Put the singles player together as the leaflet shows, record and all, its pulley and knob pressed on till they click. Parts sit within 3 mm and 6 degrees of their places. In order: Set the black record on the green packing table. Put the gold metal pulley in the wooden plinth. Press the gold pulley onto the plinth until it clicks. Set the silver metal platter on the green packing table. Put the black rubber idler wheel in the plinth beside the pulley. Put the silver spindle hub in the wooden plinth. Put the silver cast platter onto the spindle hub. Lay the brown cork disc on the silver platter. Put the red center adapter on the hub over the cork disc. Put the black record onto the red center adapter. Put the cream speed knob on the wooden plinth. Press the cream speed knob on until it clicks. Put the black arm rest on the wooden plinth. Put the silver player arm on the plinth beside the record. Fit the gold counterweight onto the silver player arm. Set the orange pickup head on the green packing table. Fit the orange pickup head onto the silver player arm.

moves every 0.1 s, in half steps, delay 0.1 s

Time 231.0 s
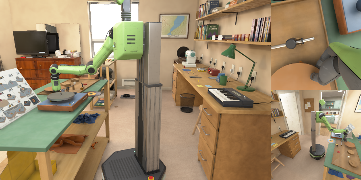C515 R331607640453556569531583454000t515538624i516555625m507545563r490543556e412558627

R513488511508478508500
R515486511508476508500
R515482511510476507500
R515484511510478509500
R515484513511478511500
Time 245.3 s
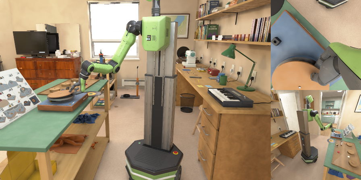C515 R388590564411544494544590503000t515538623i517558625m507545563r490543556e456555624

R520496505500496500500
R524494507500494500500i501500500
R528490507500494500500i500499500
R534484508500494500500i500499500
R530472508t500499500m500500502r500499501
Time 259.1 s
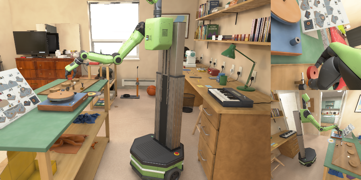C515 R365578631473591531425500434019t515523624i515570625m507544567r490541559e459543665

hold
hold
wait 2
B503500509
B508500526
R500500494 B513501545
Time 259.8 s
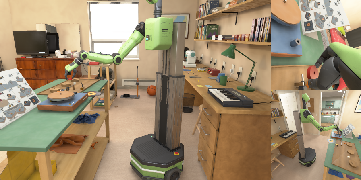C515 R365578629472591531425500434019t515523624i515570625m507544567r490541559e459543665

B517501559
B520501566
R500500498 B521501567
B519501562
B515501550
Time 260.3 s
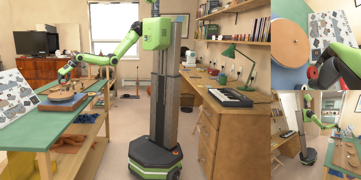C515 R366578585467591525440500420019t515523624i515570625m507544567r490541559e451543639

B510500534
R502498504
R500496508
R500498506
hold
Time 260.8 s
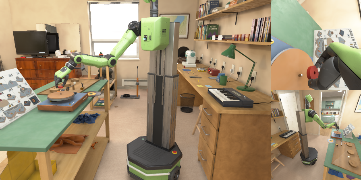C515 R370578564464591521449500414019t515523624i515570625m507544567r490541559e449543626

hold
hold
hold
hold
R502510500500500500500
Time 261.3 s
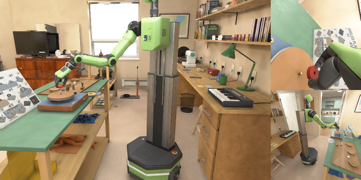C515 R370578564464591521449500414019t515523624i515570625m507544567r490541559e449543627

R502522498
R502528498
R500526498500498500500
R502520500
R502514500
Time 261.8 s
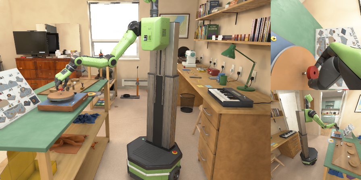C515 R370583564464591521449500414019t515523624i515570625m507544567r490541559e450543627

hold
R500502498
hold
hold
R502506500502500498500
R502512500
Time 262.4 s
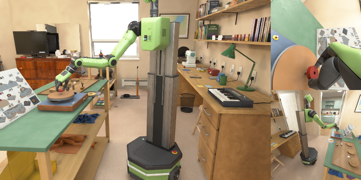C515 R370585564464591521450500414019t515523624i515570625m507544567r490541559e450544626

R502512498
R500510498
R500510500
R500508500
R502506500
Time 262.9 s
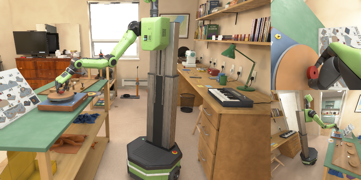C515 R371588564465591521450501413019t515523624i515570625m507544567r490541559e450543626

hold
hold
hold
hold
R500504500
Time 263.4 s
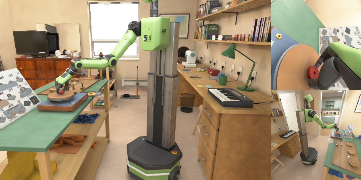C515 R371588564465591521450501413019t515523624i515570625m507544567r490541559e450543626

R500508500
R500510500500498500500
R502508500
hold
R500502500500500500500
